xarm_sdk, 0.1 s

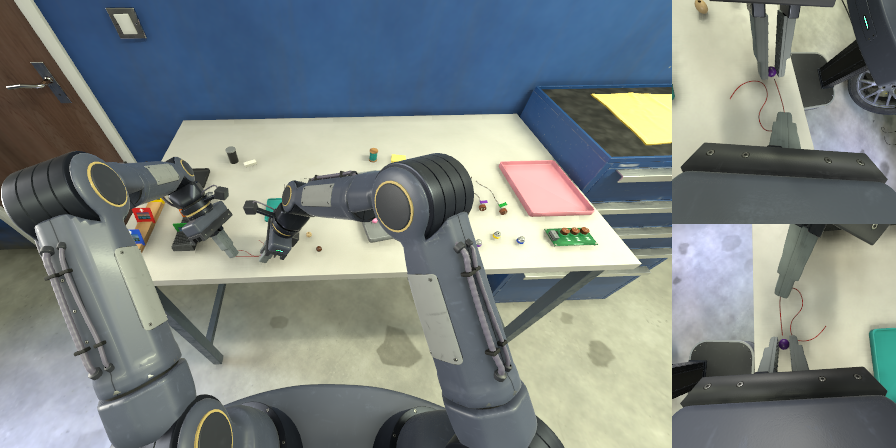R 472 196 27, -5 51 -86, 100 9 0, 15. L 471 277 35, -35 -46 -82, -93 26 25, 0. Camera 51 4 653, 64 1 -76, 2 -100 0
right.set_servo_cartesian([471.8, 195.6, 26.7, -179.9, -30.9, 95.3])
right.set_gripper_position(116)
left.set_servo_cartesian([471.1, 277.2, 35.3, 162.9, -31.5, -96.5])
left.set_gripper_position(0)

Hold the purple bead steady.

right.set_servo_cartesian([470.5, 198.9, 28.0, -179.9, -30.9, 95.3])
right.set_gripper_position(74)
left.set_servo_cartesian([471.0, 277.2, 35.3, 163.0, -31.5, -96.4])
left.set_gripper_position(3)
